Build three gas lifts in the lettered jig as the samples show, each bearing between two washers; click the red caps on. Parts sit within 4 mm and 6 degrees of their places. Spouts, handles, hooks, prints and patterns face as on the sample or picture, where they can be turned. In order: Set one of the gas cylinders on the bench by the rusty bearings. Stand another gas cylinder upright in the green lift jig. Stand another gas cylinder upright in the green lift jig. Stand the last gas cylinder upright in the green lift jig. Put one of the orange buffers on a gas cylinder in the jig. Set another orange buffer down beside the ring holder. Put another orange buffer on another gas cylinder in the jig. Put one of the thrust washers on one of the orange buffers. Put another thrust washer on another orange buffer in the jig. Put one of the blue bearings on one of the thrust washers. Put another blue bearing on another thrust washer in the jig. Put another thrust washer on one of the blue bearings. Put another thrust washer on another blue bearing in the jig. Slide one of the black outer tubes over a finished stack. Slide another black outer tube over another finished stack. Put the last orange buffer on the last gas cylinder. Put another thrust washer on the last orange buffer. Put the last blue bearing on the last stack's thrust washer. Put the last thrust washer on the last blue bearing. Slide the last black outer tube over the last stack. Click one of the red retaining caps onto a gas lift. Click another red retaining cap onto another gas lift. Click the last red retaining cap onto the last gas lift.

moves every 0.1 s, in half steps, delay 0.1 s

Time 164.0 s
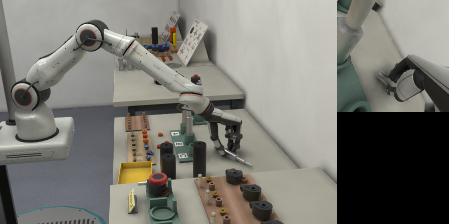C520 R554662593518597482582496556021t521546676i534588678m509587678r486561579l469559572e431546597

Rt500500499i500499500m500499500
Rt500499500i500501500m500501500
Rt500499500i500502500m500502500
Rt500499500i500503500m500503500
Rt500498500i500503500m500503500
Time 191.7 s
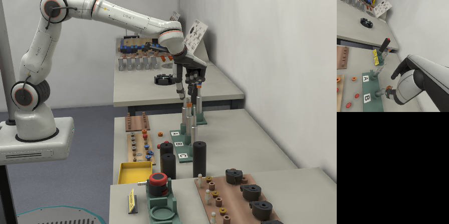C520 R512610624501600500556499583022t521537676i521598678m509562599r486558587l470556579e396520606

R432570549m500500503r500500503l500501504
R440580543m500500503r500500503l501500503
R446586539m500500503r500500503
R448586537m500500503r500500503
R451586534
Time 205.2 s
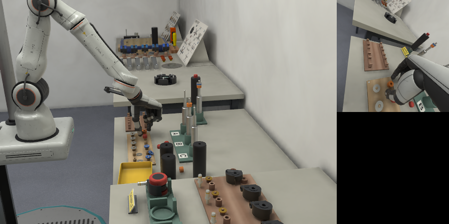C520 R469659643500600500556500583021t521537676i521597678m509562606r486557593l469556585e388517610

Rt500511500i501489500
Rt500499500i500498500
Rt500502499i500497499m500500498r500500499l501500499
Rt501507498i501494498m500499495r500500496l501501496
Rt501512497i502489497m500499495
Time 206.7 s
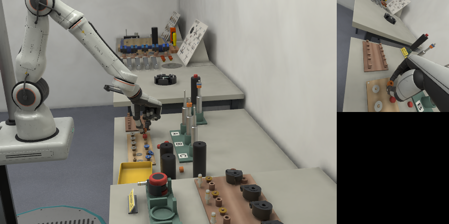C520 R470655642500600500556500583005t521548676i523585677m510562591r486559581l469559574e383515610

R535432464m500502498r500502498
R557436445
R566440435
R568442434
R568442434
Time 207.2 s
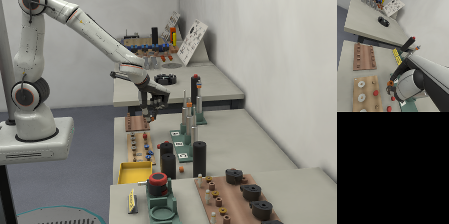C520 R482637630500600500556500583006t521548676i523585677m510564589r486560580l469559573e384516607

R566442435
R566440435
R566442435
R565442437
R565440437
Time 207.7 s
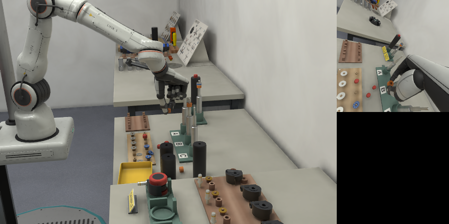C520 R501622613500600501556500583006t521548676i523585677m510564589r486560579l469559573e394519602

R568440436
R566442435
R563446439
R557454445
R537486465
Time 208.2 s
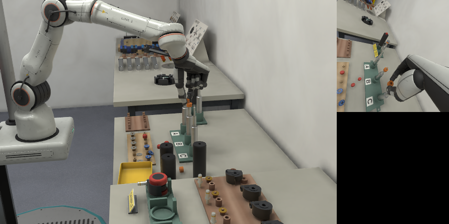C520 R518606596500600501556500583006t521548676i523585677m510564589r486560579l469559573e409527594

R517514484
R503518497t502509498
hold
hold
hold
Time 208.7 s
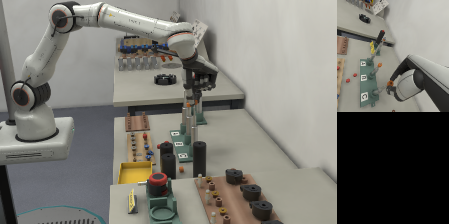C520 R522608592500600500556500583006t522548676i523585677m510564589r486560579l469559573e411529593

hold
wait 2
R498500501
R498504499
R498506499
R498506499
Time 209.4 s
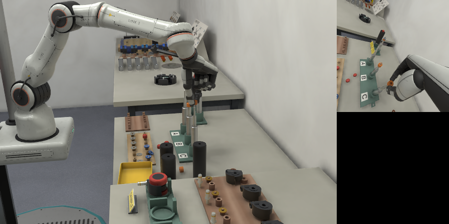C520 R522608592500600500556500583006t522548676i523585677m510564589r486560579l469559573e411529593

R498506501
R498506501
R498504499
R498502499
R498502499
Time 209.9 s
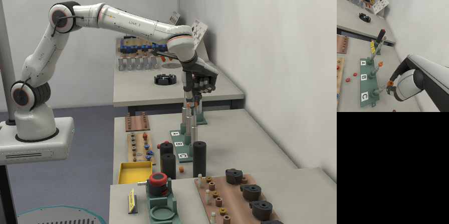C520 R522610592500600500556500583006t522548676i523585677m510564589r486560579l469559573e411529593

R498502501
R498502501
R498502501
R498502499
R498506499
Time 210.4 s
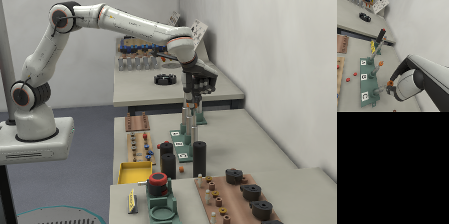C520 R522611592500600500556500583006t522548676i523585677m510564589r486560579l469559573e412529593

R498508499
R498510499
R498508499
R498508501
R498508501
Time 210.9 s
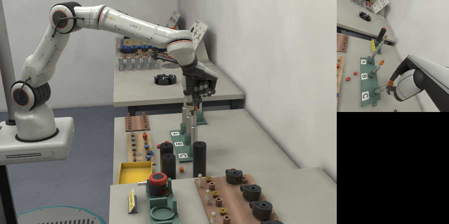C520 R522614592500600500556500583006t522548676i523585677m510564589r486560579l469559573e412530593

R499510502
R500510500
R498510499
R498508499
R498508501
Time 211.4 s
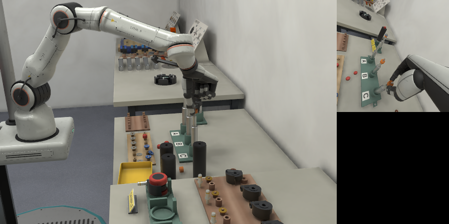C520 R522617592500600500556500583006t522548676i523585677m510564589r486560579l469559573e413530593

R498508501
R498510501
R498506499
R498502499
hold
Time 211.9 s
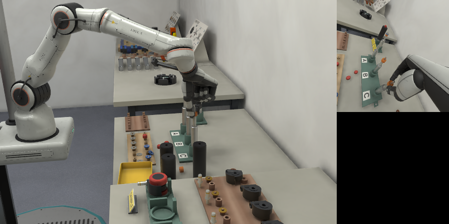C520 R522620592500600500556500583006t522548676i523585677m510564589r486560579l469559573e413530593

hold
Rt501505499i501496499
R498496501t499500500i500499500
Rt500499500i500501500
R498494499t500498500i499502500
R498490499i500502500
R500482500t501498500i500503500
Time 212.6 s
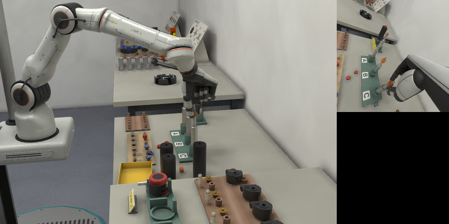C520 R522619592500600500556500583010t522545676i522587678m510564589r486560579l469559573e413530593

R500462500t500491500i499509500m500499506r500500504l501498503
R498444501r500498505l500498504
R498444501m499498511r500497510l501497508
R498456499i500502500m499500506l500499505
R498476499t500499500i500501500m499502506r500500505l500500504
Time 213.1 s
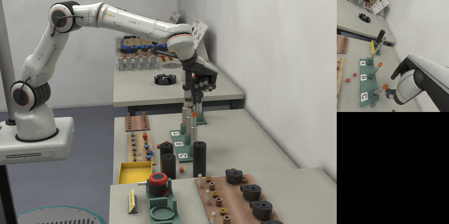C520 R522607592500600500556500583022t521536676i522597678m509562599r486557589l469556580e411529593

Rm500500503r500500503l500500502
Rm500500503r500500503l501500502
Rm500500503r500500503l501500502
Rr500500502l501500502
Rt500494501i499507502m500500502
Rt500479503i499520503l500499501
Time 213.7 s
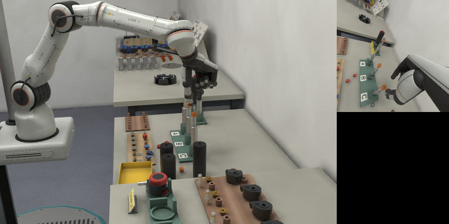C520 R522606592500600500556500583023t521536676i522598678m509563604r486558593l470556583e411529593

Rt500462502i499538501m500499501l500499501
Rt500458498i500538498m500500501
Rt500469496i501529496m500500501
Rt500484496i501514496m500500501
hold
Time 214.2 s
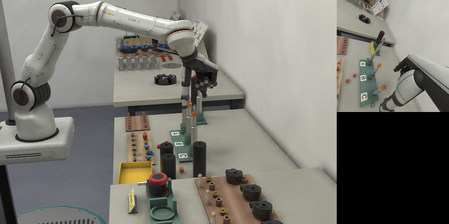C520 R522606592500600500556500583094t521488676i521645677m509562605r486557593l469555584e411529593

hold
hold
R481504503t500507502i500501500
R461512506t500513502i500495500
R437524509t500516501i500491500
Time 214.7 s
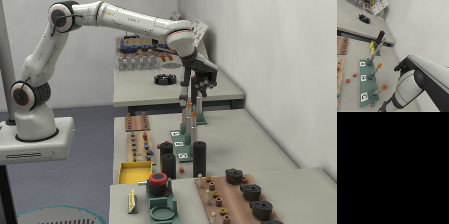C520 R520607592500600500556500583093t521488676i522643678m509562606r486557593l469555584e408527594

R420534513t500512500i500489500
R408544516502500499500t500509499i500490499
R408550516t500511500i500489500
R410556516t500513500i500489500
R412560517t500512500i500487500
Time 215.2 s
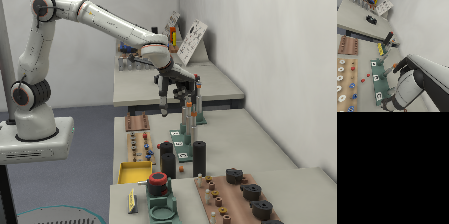C520 R498619596501600501556498583064t521508677i522625678m509562606r486557593l469555584e391518599

R413560515502498501500t500510499i500488497
R413562513t500509495i500488490
R413562513t500510488i501488480
R415562516t501509483i502490482
R421562513502500501500t500504489i502491489
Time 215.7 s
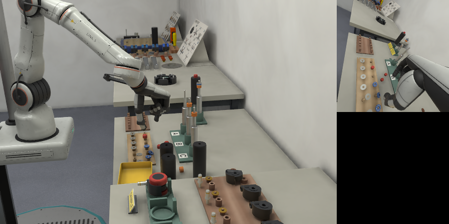C520 R474636601502600502556497583035t522526669i522603663m509562606r486557593l469555584e380515602

R433560510t501504490i501497497
R457552507t501506494i500496499
R482538503t501505495
R496522501
Rt500502499i500499500
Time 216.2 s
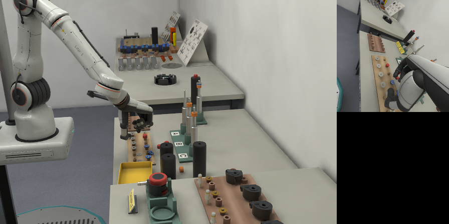C520 R462650603502600503556497583024t523534655i524596656m509562606r486557593l469555584e380515601

hold
Rt501502500
Rt501502500
Rt501503500i501498500m500500499
Rt501506499i501494499m500500496r500500496l501501497
Rt500508498i501492497m500499495l501501496
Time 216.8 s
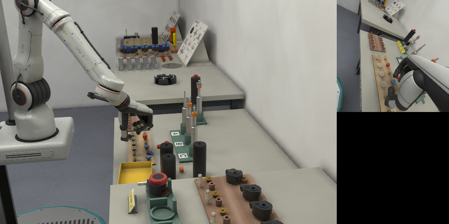C520 R462650603501600503556497583018t524539654i525594656m509562604r486557593l470556584e380515601

Rt500500501i499501500m500500501r500500501l501500501
Rl500500502
hold
R499500502t500498500l500500501
R498512506
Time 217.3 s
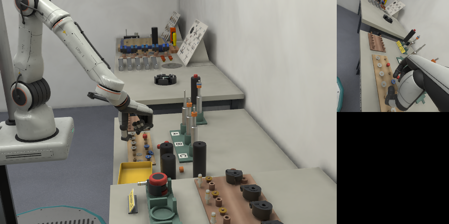C520 R462650603501600503556497583018t524539655i524594656m509562605r486557594l470556584e380515601

R495528511
R494544513
R495552511
R496548507
R497534503
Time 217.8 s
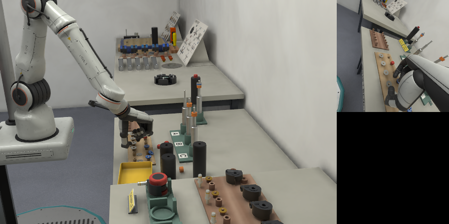C520 R461662605501600503556497583019t524539654i524595656m509562605r486557594l470556584e388517598

R499516502
R500504500
hold
R498498499
Rt500504500i500498500
Rt500506500i500496500
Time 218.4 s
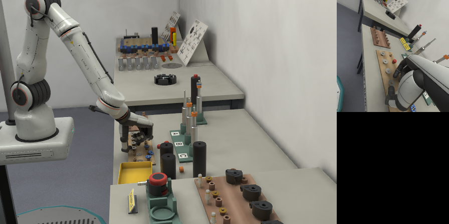C520 R461664606501600503556497583019t524539654i524595656m509562605r486557594l470556584e390518598

Ri500496500
Ri500495500
Ri500495500
Rt500501500
Rt500502500i500495500
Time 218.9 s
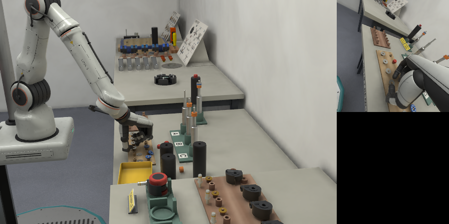C520 R461664606501600503556497583009t524545654i525588656m509562605r486557594l470556584e390518598

Rt500503500i500495500
Rt500503500
Rt500504500i500495500
Rt500500499i500498499r500500499
Rt501502498i501497498m500500496r500500496l500500497
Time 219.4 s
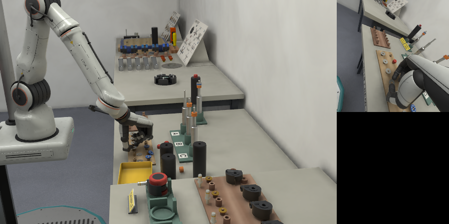C520 R461664606501600503556497583005t524547655i525584658m509562605r486557594l470556584e390518598

Rl501500496
Rt501504499i501496499m500500495r500500496
Rt500504499m500500495r500500496l501501496
Rr500500496
Ri500496498m500500496r500501496l500501497
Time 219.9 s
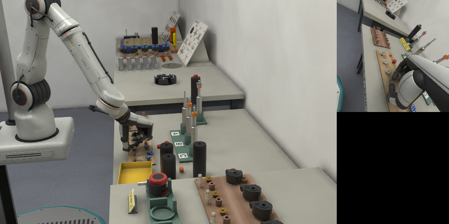C520 R461664606501600503556497583005t524547655i526584657m509562598r486557588l470556579e390518598

R498498499m500501497l500501497
R498488499
R500472500r499502498
R508450502
R519434505
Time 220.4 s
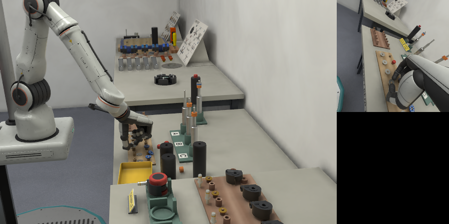C520 R461660606501600503556497583006t524547655i525584657m509563595r486559584l470558576e385517600

R545428511500500500500
R570428516
R584430519
R583432521
R585432522
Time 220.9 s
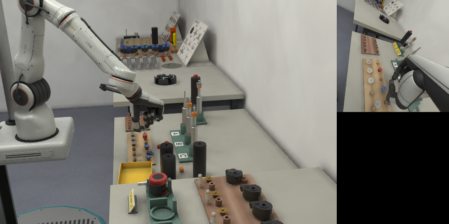C520 R478641609501600502556497583006t524547655i525584657m509563595r486560584l469558576e385516602

R584432519
R582432519
R584430519
R583432521
R583432521
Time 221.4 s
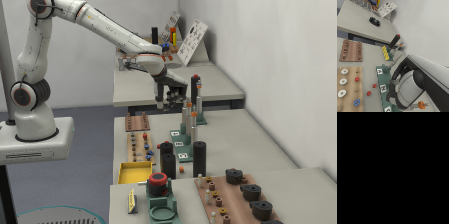C520 R501622615501600502556497583006t524547655i525584657m509563595r486560584l469558576e395519603

R580436518
R572444516
R547478511
R521510506
R504518501
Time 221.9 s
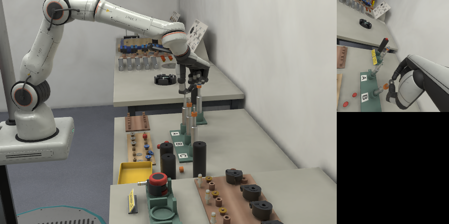C520 R519611619501600503556497583006t524547655i525584657m509563595r486560584l469558576e406524602

hold
hold
R498498499
hold
hold
hold
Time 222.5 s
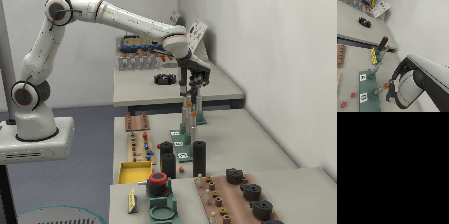C520 R519613619502600503556497583006t524547655i525584657m509563595r486560584l469558576e405524602

hold
R498500499
R499504498
R499506498
R498506499
R498506499
R498506499
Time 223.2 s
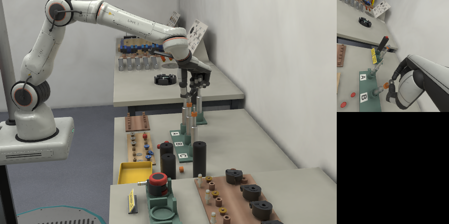C520 R520614619502600503556497583006t524547655i525584657m509563595r486560584l469558576e406525602

R498504499
R498502499
R498502499
R498502499
hold
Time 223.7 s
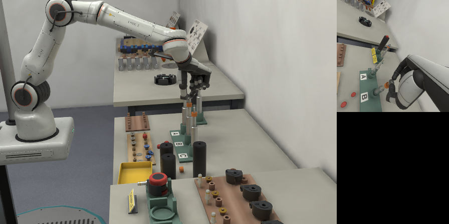C520 R519616619502600503556497583006t524547655i525584657m509563595r486560584l469558576e406525602

R498500499
R498504499
R498508499
R498510499
R498510499
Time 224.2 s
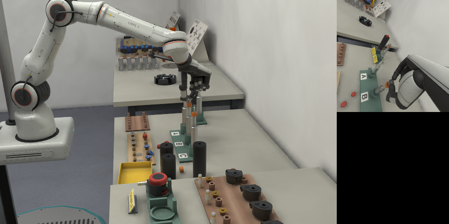C520 R520617619502600503556497583006t524547655i525584657m509563595r486560584l469558576e407525602

R498510499
R498510501
R498510501
R498510499
R498506499
